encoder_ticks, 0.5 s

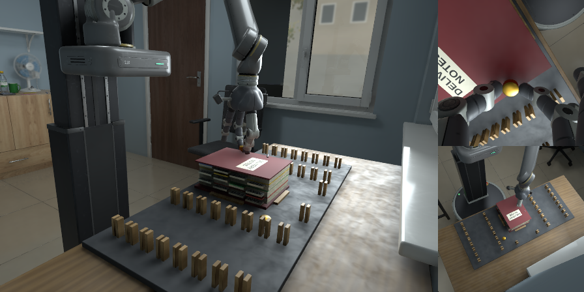R joints -67 55 -50 126 64 47 168, 443 164 121, 0 0 -100, -77 63 0, 23, tips 0 -25 176, 30 98 175, 0 21 178, -30 102 174. Torso joints 887. Base. Camera 827 -574 342, -52 81 -27, 84 55 4
1280,2676,1483,3477,2776,2582,3965,23,0,-25,176,30,98,175,0,21,178,-30,102,174,887,0,0,2048

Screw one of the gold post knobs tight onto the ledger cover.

1363,2611,1580,3476,2718,2479,3508,28,0,-27,176,30,114,166,0,24,178,-30,116,165,887,0,0,2048
